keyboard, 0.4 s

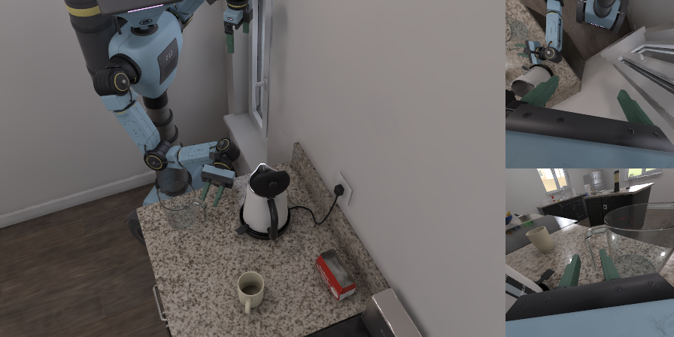R -143 1235 864, -28 20 -94, -96 -2 29, 35. L -43 854 1244, 0 100 0, 39 0 92, 110. Camera 2250, 0 77 63, 100 0 0

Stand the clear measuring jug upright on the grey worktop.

R> d14 r25 w47
